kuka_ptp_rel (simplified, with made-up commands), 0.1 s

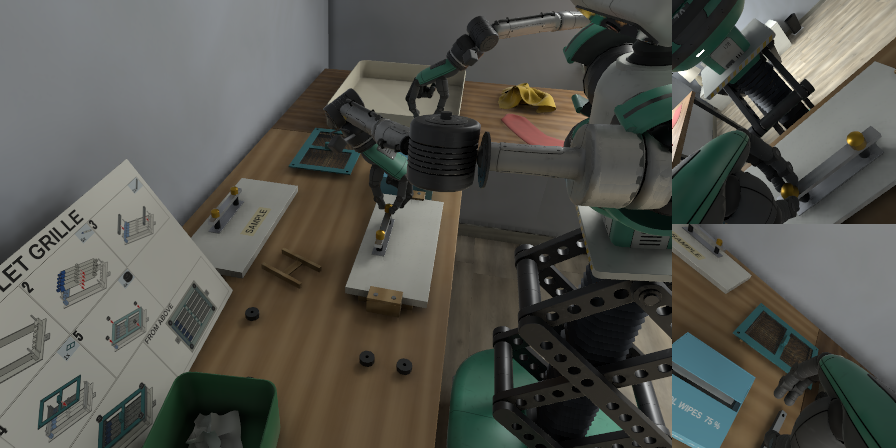R joints 75 104 -67 136 71 -57 41, 411 -342 155, 0 -1 -100, 100 0 0, 34, tips 14 23 124, 24 71 126, 7 72 126, -10 40 66, -21 39 60. L joints 97 7 -101 64 124 -102 -127, 445 -7 78, 0 -2 -100, 100 -6 0, 9, tips 14 -33 124, 24 -56 126, 6 -58 126, -10 -42 56, -22 -41 51. Torso joints 223. Camera 334 862 638, 21 -79 -57, -97 -25 0

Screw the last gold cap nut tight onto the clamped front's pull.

R: PTP_REL {A1 -0.02, A2 0.00, A3 -0.03, A4 0.02, A5 -0.05, A6 0.02, A7 0.04}
R: GRIP(33.9)
L: PTP_REL {A1 0.99, A2 -2.16, A3 -1.64, A4 0.24, A5 -3.07, A6 -2.28, A7 -9.02}
L: GRIP(0.0)
